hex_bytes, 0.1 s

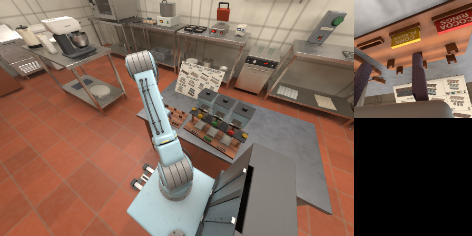R -105 685 631, 18 96 22, -78 0 63, 66. Base. Camera 778, 0 76 65, 100 0 0

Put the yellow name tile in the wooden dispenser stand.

7FF8298367DF80079315F800800800
